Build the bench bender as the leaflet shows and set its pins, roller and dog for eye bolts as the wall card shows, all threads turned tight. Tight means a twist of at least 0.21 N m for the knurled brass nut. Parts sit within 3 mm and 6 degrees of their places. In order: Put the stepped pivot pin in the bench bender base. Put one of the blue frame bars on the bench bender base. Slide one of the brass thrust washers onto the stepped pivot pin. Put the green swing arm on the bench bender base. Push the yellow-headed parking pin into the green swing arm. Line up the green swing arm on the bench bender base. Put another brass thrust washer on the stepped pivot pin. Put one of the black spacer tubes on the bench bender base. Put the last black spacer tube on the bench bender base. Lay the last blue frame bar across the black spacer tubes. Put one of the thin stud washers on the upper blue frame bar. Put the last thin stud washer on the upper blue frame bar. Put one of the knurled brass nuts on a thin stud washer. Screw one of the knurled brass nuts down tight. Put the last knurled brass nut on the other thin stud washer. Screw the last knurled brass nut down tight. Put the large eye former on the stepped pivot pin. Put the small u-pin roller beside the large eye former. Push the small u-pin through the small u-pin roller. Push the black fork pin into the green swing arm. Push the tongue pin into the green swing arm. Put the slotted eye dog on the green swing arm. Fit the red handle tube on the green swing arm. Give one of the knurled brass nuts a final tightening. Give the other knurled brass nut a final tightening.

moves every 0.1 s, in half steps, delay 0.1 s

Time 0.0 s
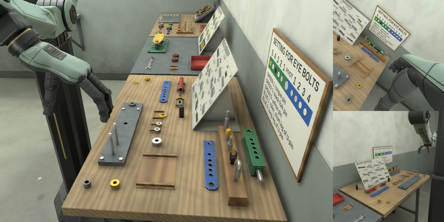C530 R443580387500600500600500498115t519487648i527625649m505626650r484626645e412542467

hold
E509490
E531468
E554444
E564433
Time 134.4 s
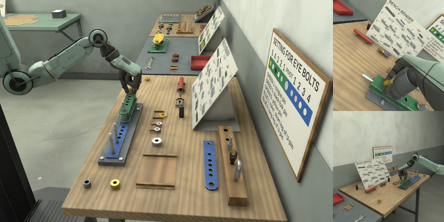C530 R456633523495600502599505491005t519537649i521569650m508554576r487551567e354606492

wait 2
Rt502510497i502492497
Rt501504499i501496499
Rt500499500i499500500
Ri500501500
Rt500499500i500501500
Ri500501500
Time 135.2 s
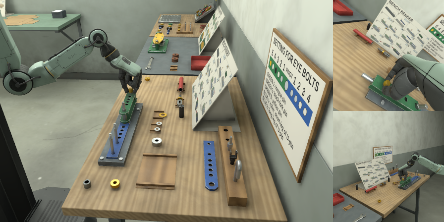C530 R456633523495600502599505491009t519535649i522571650m508554576r487551567e353606492

Rt500498500i499502500
Rt500494500i498508500m500500502r500499502
Ri499508500m500499506r500499506
Rt500497500m500499505r500497508
Rt501501500m500499508r500498508
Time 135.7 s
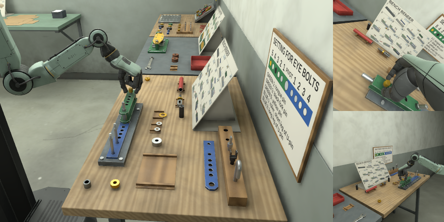C530 R456633523495600502599505491017t519530649i520579650m508553580r487550573e353606492

Rm500500505r500499506
Rt500502500m500501505r500500504
Rm500500503
Rm500500503
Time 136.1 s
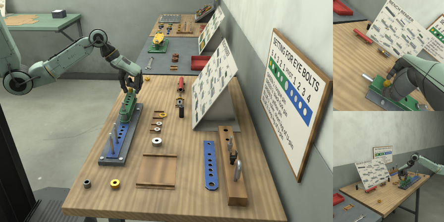C530 R456633523495600502599505491015t519532649i520580650m508552587r487548579e353606492

Rr500500501
Rm500500502
Ri500501500
Rt500496500i499504500
Rt500493500i499508500
Rt500490500i499510500
Rt500491500i499509500
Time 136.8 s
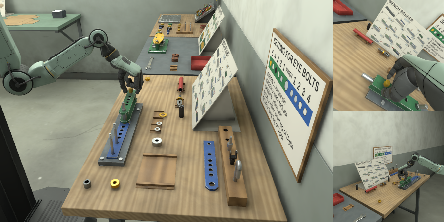C530 R456633523495600502599505491023t519527649i520586650m508552589r487548580e353606492

Ri500505500
hold
hold
hold
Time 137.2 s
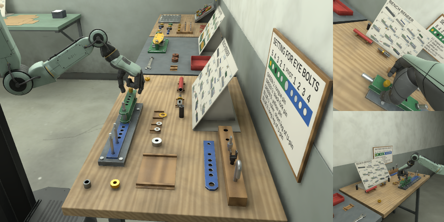C530 R456633523495600502599505491033t519520649i520592650m508552589r487548580e353606492

hold
R500502500
R498510501499500498500
R492522500498500494500
R492524500496500495500
R494516502498500494500
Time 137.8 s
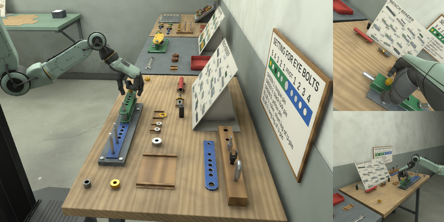C530 R455636523497600501600503491033t519520649i520592650m508552589r487548580e351606491

R498508501499500496500
hold
R500500500
Rt501503500i500498500
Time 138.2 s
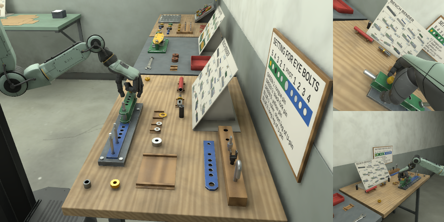C530 R455638523499600500600501491033t519520649i520592650m508552589r487548580e349606490

Rt501507500i500494500
Rt500506500
Rt500505500i500494500
Rt499504500i500494500
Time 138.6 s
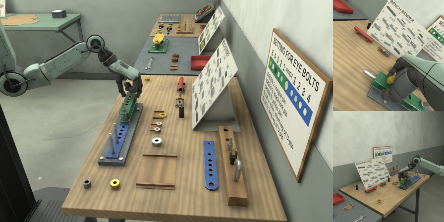C530 R455638523499600500600501491025t520526649i520587650m508552589r487548580e349606490

Rt500504500i501493500
Rt500504500i500498500
Ri500494499
Rt501515497i502483496m500500498r500500498
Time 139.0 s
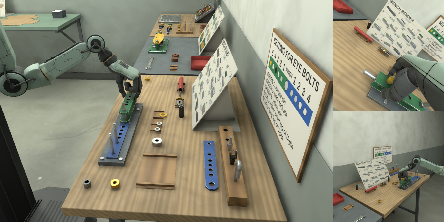C530 R455638523499600500600501491021t519528649i520585651m508552589r487548580e349606490

Rt502526492i504471491m500500496r500500496
Rt503531490i506467489
Rm500500496r500500496
Rt503531490i506466488m500500496r500500497
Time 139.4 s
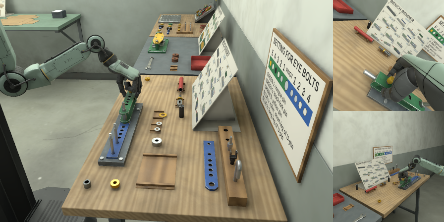C530 R455638523499600500600501491018t520530649i521583650m508552585r487548576e349606490

Rm500500496r500500497
Rm500500496r500501497
hold
Rt503532489m500500496r500501497
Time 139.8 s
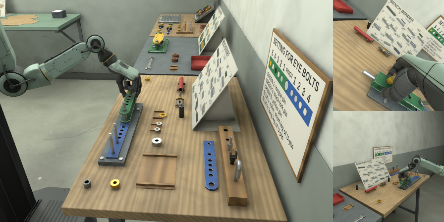C530 R454638523499600500600501491018t520530649i522582651m508552580r487549572e348606490

R503498503
Rm500501497r500501497
R505496503
R505496503
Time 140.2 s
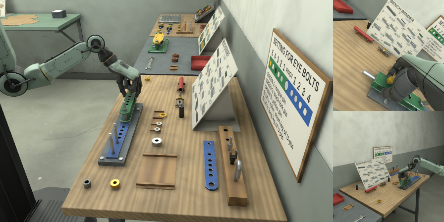C530 R455638523499600500600501491019t520530649i522582651m508553576r487550568e349606491

R505496503i503467488m500501499r500501499
hold
hold
R500494500
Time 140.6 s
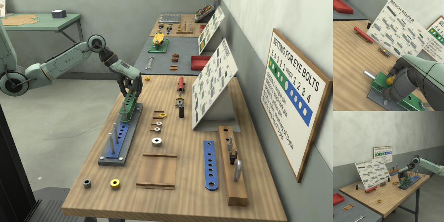C530 R455638524499600500600501491019t520529649i520582650m508554576r487551568e349606491

hold
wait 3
R502496499
hold
hold
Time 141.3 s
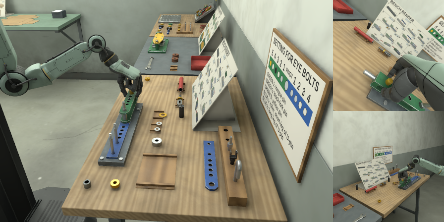C530 R456638524499600500600501491019t520529649i520582650m508554576r487551568e350606491

hold
hold
hold
hold
R499498498
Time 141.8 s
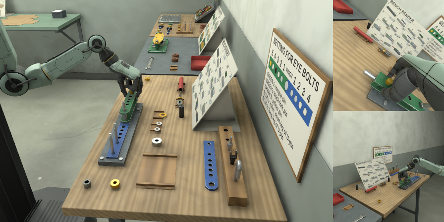C530 R456638523499600500600501491019t520529649i520582650m508554576r487551568e350606491

R499500498t502525493i504475492
Rt500509498i501491498
Rt500499500i500501500
R498500501
Rt500499500
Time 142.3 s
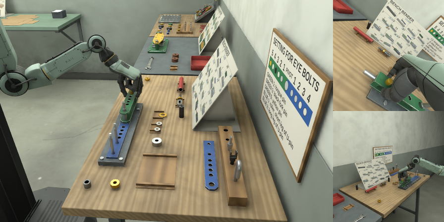C530 R456638523499600500600501491021t520528649i520583650m508554576r487551568e350606491

Ri500500499
Rt500497500i499502500
Rt500494500i499506500m500499504r500499503
Rt500492500i500509500m500498508r500498507
Rt500495500i500506500m500498509r500497508
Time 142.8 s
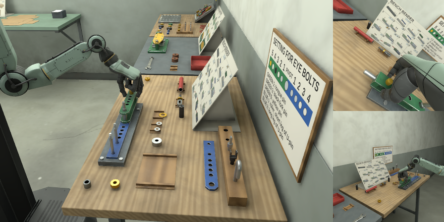C530 R456638523499600500600501491026t520525649i519587650m508554576r487551568e349606491

Rt500498500i500502500m500499508r500498508
Ri500499500m500500506
Rr500500503
Rm500501502
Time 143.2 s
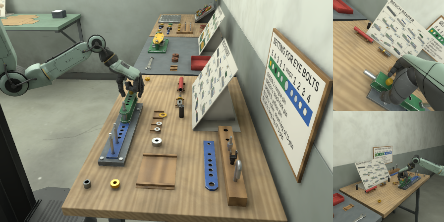C530 R456638523499600500600501491033t519520649i519592650m508552588r487548578e349606491

Rr500500501
Rt500501500m500500501
hold
R500498500
R500484500
R500468500
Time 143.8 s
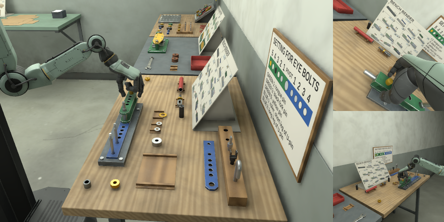C530 R456636523499600500600501491032t520521649i519592650m508552589r487548579e350606491

R500462500
R500466500
R500474500
R500482500
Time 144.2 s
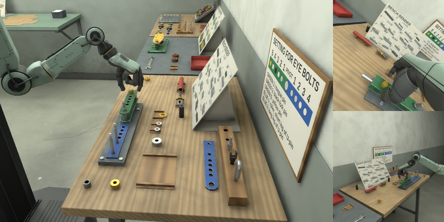C530 R455630523499600500600501491032t520521649i519592650m508552589r487548579e352606492

R502490499
hold
hold
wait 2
Rt500496501i500505501
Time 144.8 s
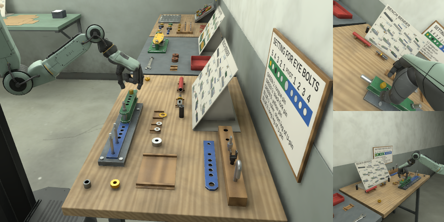C530 R456628523499600500600501491032t520521649i519592650m508552589r487548579e353606492

Rt500486501i500516501
Rt500475500i500523500
Rt500472498i500523498
Rt500479497i500518497
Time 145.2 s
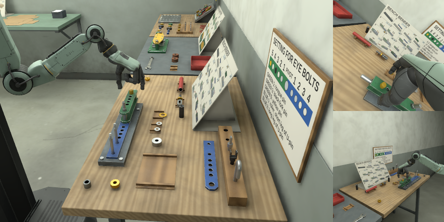C530 R456628523499600500600501491060t519502650i519611651m508552589r487548579e353606492

hold
hold
Rt500499500i501501500
R501498497t500507502i500499501
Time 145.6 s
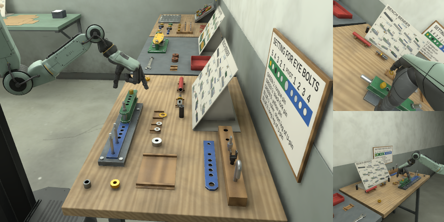C530 R456628523499600500600501491083t519487647i519625648m508552589r487548579e353606492

R510488493504504499500t500511502i500495502
R525482486510508497500t500513501i500492501
R550508474515512495500t500511500i500490501
R570538461522516495500t500509499i500490500
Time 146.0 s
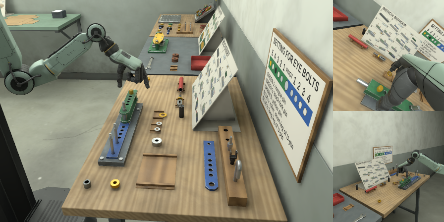C530 R462627520501600507599500486064t520501649i520616650m508552589r487548579e356605492

R579552456525518494500t500509500i500490500
R580554454527520492500t500508498i500490500
R578552455524520490500t501510492i500490497
R503502503499500498500t500511494i500494496
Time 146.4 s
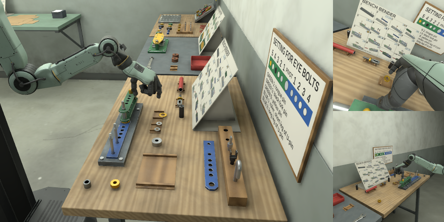C530 R474634514504598521597501477047t520511646i520603649m508552590r487548579e360605491

Rt500494502i500505501
Rt499491506
hold
Rt500498501
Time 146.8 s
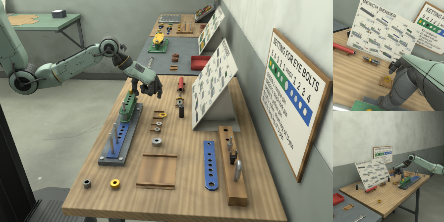C530 R474634514504598520597501476055t519506649i519608650m508552590r487548579e361605491

Rt500498500
R511504495504504499500t500501500i500496500
R527512485510506497500t500505500i500493498
R544528474515510495500t500508497i500490492
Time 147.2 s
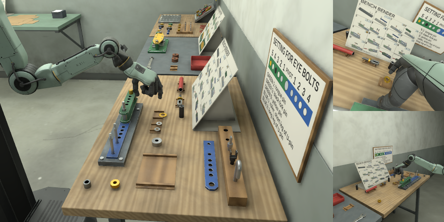C530 R477635513506597524597500474053t519506649i520604650m508552590r487548579e362604491

R558546465519516494500t501510490i501490487
R555552468517516493500t501511484i502491484
R543548476513512494500t502509483i501497492
R523536486507506496500t501505490i501497493
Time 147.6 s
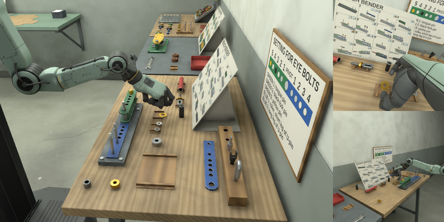C530 R489645507512593535594501465032t521521634i521591634m508552590r487548579e366603489

R506526494t501503495i501498498
R499516498499502498500i501498497
Rt501501499i500499499
hold
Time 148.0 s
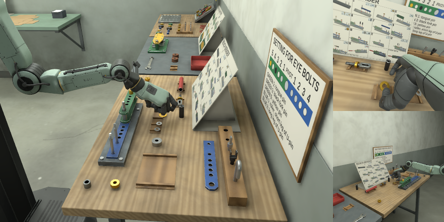C530 R490649506514593535593500463028t522524629i522589630m508552590r487548579e366603489

R501500502t499500500
Rt499500500
hold
hold
R504514505
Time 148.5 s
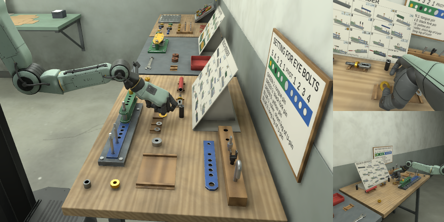C530 R490649506514593535593500463028t522524629i522589630m508552590r487548579e366603489

R505528511
R505532511
R504526507
R501520504
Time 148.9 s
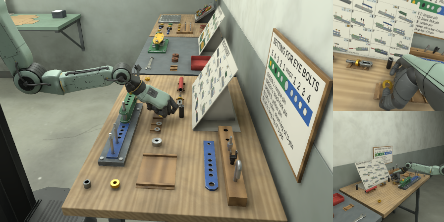C530 R491655508514593535593500463028t522524629i522589630m508552590r487548579e367603489

R500516500500498500500
hold
R500502500
hold
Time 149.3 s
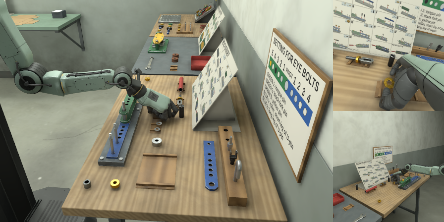C530 R491658508513593535593500464028t522524629i522589630m508552590r487548579e368603489

hold
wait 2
R500502500t500502500i500498500
Rt501505500i501495500
hold
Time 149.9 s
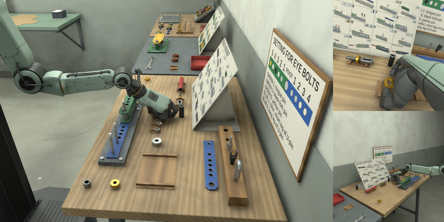C530 R491658509513593535593500464025t522525629i522587630m508552590r487548579e368603489

Rt500504500i500495500
Rt500503500i500495500
Ri501495500
Rt500502500i501495500
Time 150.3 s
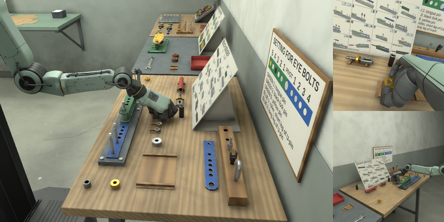C530 R491658509513593535593500464018t522530629i523581630m508552590r487548579e368603489

Rt500502500i501495500
Rt500500499i500499499
Rt500502498i500497498m500500497r500501497
R500502500i500498498m500499496r500500496
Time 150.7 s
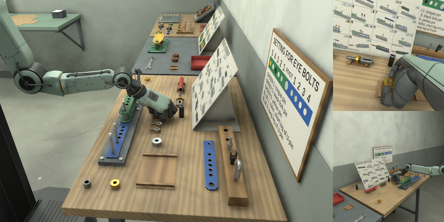C530 R491658509513593535593500464017t522530629i523579630m508552589r487548579e368603489

Rt500504499i500496499
R500502500i501495499m500500496r500500497
Rm500500496r500500497
Rm500500496r500500497
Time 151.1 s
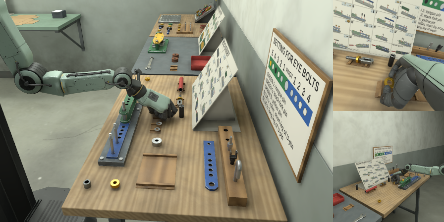C530 R491658508514593535593500464016t523531629i523580631m508552583r487549574e368603489

Rm500500496r500501497
hold
hold
R500486500m500501498r500501498
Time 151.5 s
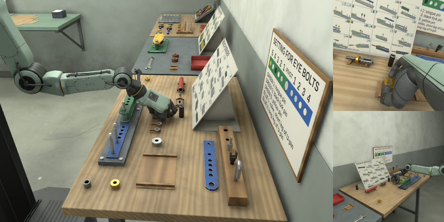C530 R491658508514593535593500464016t523531629i523580631m508552580r487550571e368603489

R497468499
R482450489500496500500
R459440477500492500500
R439438467500486500500
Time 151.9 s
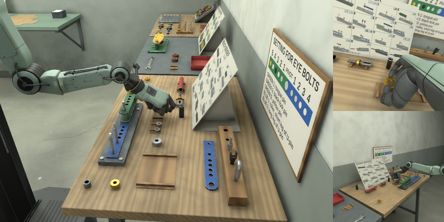C530 R488650507513593535594500466016t523531629i523580631m508553578r487550570e366603489

R426442458500482500500
R421444454501482502500
R421446456501482502500
R422446457501482502500
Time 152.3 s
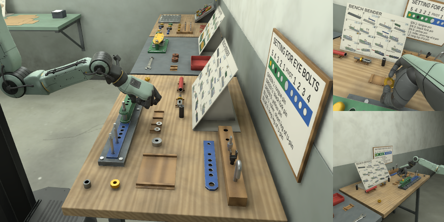C530 R469635496508593537598499479016t523531629i523580631m508553578r487550570e351606487

R424448459501482502500
R436456463501484502500
R449468470501488502500
R469490482501492502500
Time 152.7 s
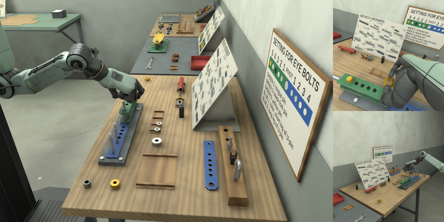C530 R456626489505592538599499489016t523531629i523580631m508553578r487550570e346606487

R485510492
R495512497
hold
hold
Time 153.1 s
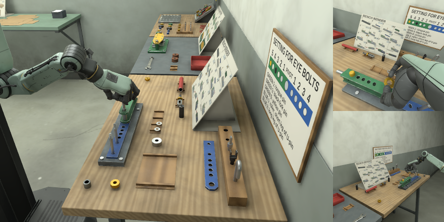C530 R453627488503592538600500491016t523531629i523580631m508553578r487550570e343606487

hold
hold
R499506498499498498500
R499512496
R499514498499500498500
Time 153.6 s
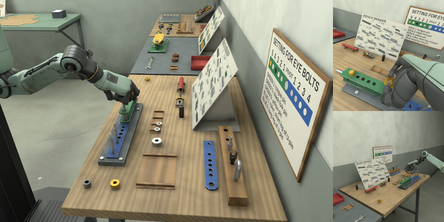C530 R453628487503593538600499492016t523531629i523580631m508553578r487550570e343606487

R500512500
R500510500
R500510500
R500510500
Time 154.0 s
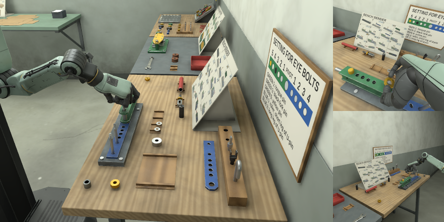C530 R453630487504593538600499492016t523531629i523580631m508553578r487550570e342606487

R500508500
hold
hold
hold
R500518500
